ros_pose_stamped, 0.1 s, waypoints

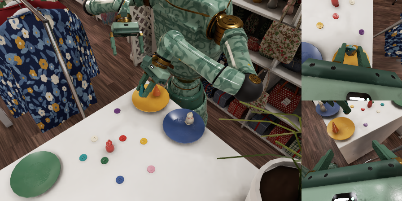R 399 -12 131, 39 67 -63, 91 -36 18, 110. L 486 184 100, 59 -10 -80, -14 -99 1, 31. Camera 845 664 729, -42 -51 -75, -76 65 -2
right_pose: {position: {x: 0.3994, y: -0.0124, z: 0.1312}, orientation: {x: -0.725, y: -0.539, z: -0.395, w: 0.167}}
right_gripper: {position: 0.1100}
left_pose: {position: {x: 0.4864, y: 0.1841, z: 0.0997}, orientation: {x: 0.947, y: -0.066, z: 0.312, w: 0.028}}
left_gripper: {position: 0.0312}

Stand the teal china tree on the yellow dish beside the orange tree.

right_pose: {position: {x: 0.3988, y: -0.0124, z: 0.1303}, orientation: {x: -0.725, y: -0.539, z: -0.395, w: 0.167}}
left_pose: {position: {x: 0.4660, y: 0.1748, z: 0.0999}, orientation: {x: 0.951, y: -0.047, z: 0.304, w: 0.024}}
left_gripper: {position: 0.0213}
